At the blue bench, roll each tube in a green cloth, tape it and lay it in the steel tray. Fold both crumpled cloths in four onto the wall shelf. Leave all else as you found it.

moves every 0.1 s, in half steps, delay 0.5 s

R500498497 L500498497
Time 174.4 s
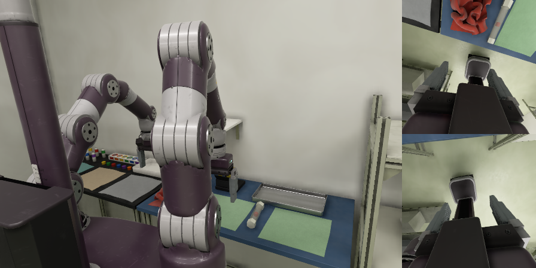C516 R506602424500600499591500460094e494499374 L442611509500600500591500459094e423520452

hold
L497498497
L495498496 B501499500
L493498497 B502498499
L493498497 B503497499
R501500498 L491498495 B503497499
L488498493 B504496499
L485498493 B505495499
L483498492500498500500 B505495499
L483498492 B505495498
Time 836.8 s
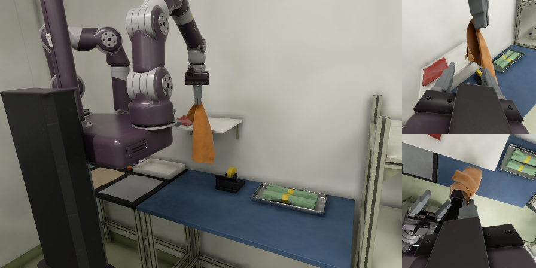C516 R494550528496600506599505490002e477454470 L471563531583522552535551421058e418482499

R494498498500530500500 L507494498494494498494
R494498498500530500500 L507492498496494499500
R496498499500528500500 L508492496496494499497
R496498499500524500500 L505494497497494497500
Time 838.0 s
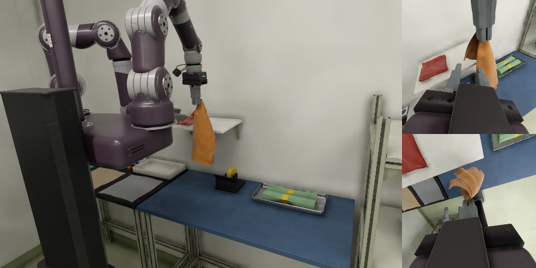C516 R492550528500600506580504439002e475453469 L476560531577525559547541422036e420478493

hold
hold
hold
hold
hold
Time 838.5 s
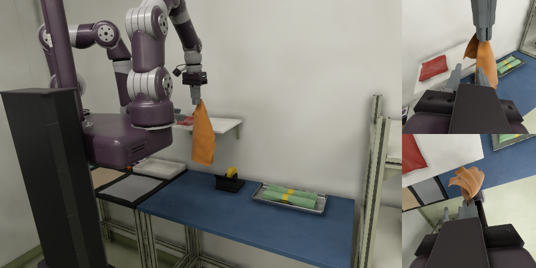C516 R492550528500600507580504440002e475453469 L476560531577525559547541422036e420478493

hold
hold
hold
hold
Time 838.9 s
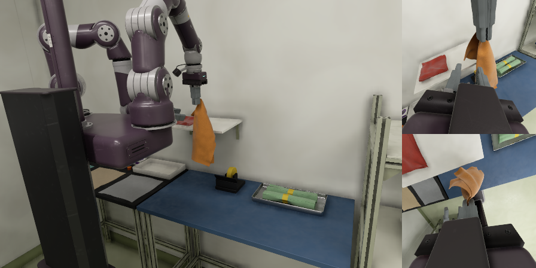C516 R492550528500600506580504440002e475453469 L476560531577525559547541422036e420478493

hold
hold
L500500500
L502500504
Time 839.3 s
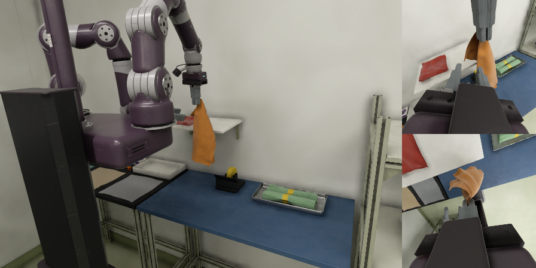C516 R492550528500600506580504440002e475453469 L476560531577525559547541422036e420478493

L507500511500500500496
L512500517
L516502521
L521504522
L521504522500500500496
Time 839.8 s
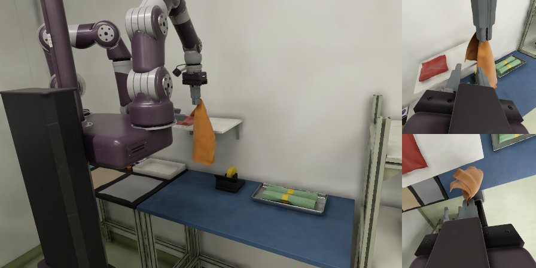C516 R492550528500600507580504440002e475453469 L476560531577525559547541422036e420478493

L519504521
L521504519500500500497
L522504518
L522504518
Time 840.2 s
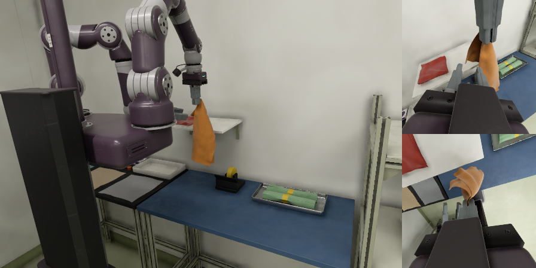C516 R492550528500600507580504440002e475453469 L479561535577525559547541422032e421479496

L518506512
L512504507
L504500501
hold
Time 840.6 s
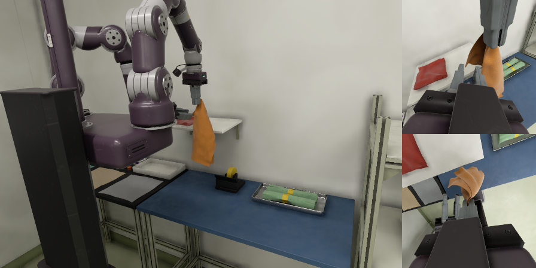C516 R492550528500600507580504440002e475453469 L484562540577525559547541422025e423481499

hold
hold
hold
L498498499500500500489
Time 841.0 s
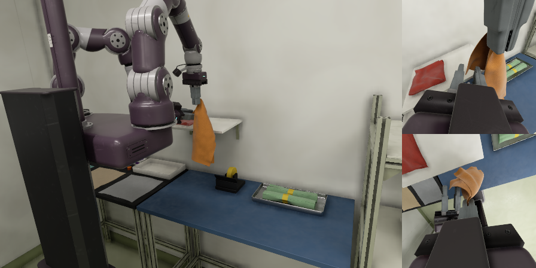C516 R492550528500600507580504440002e475453469 L488564543577525559547541422025e425483501

hold
L498498499
hold
L498498499500500500493
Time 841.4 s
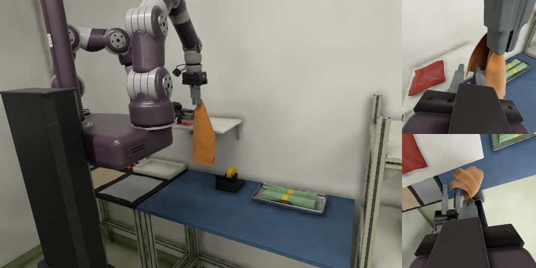C516 R492550528500600507580504440002e475453469 L488564543577525559547541422025e425483501

hold
hold
L497500497500500500495
hold
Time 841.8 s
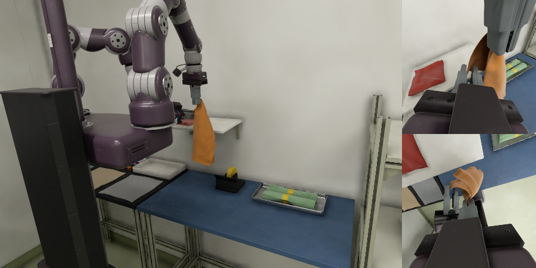C516 R492550528500600506580504440002e475453469 L488564543577525559547541422014e425483501

hold
L498498499
hold
hold
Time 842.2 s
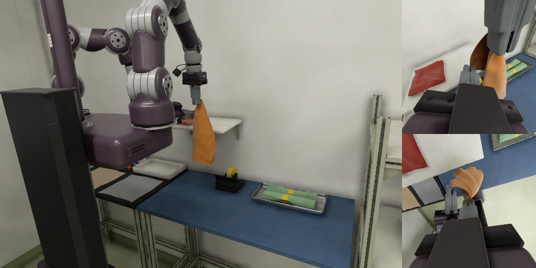C516 R492550528500600507580504440002e475453469 L488564543577525559547541422002e425483501

hold
hold
hold
hold
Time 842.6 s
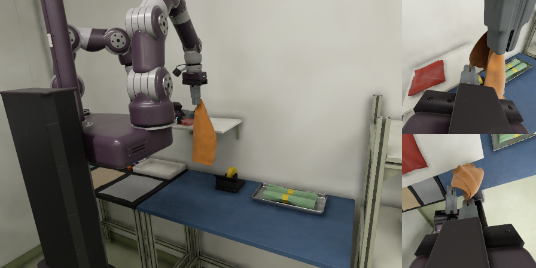C516 R492550528500600506580504440002e475453469 L488564543577525559547541422002e425483501

hold
hold
hold
hold
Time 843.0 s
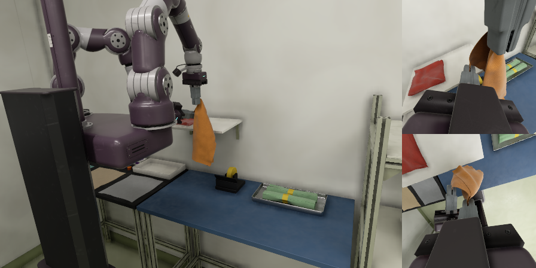C516 R492550528500600506580504440002e475453469 L488564543577525559547541422002e425483501

hold
hold
hold
hold
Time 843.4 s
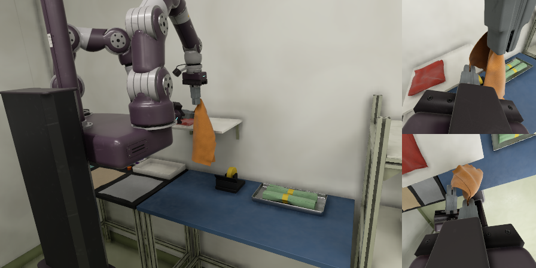C516 R492550528500600506580504440002e475453469 L488564543577525559547541422002e425483501

hold
hold
hold
hold
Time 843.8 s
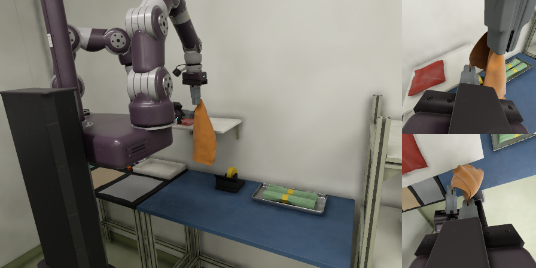C516 R492550528500600506580504440002e475453469 L488564543577525559547541422002e425483501

hold
hold
hold
hold
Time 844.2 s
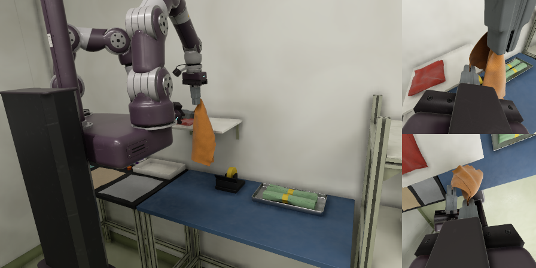C516 R492550528500600506580504440002e475453469 L488564543577525559547541422002e425483501

hold
hold
hold
hold
